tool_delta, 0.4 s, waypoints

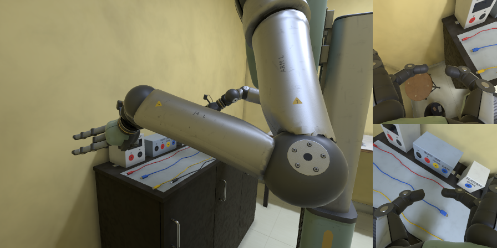R 66 208 1129, -78 61 14, 2 -21 98, 28, tips 0 -27 129, 23 102 130, 0 19 130, -23 102 130. L -232 199 603, -54 60 59, 81 21 54, 27, tips 0 26 129, 23 -100 131, 0 -19 131, -23 -100 131. Base. Camera 1270, 0 20 98, 100 -1 0

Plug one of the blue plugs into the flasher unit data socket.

R500500499500500500493t500504500i500501499m500498500r500501499 L500500500500500500492t500495500i500498498m500502500r500498498
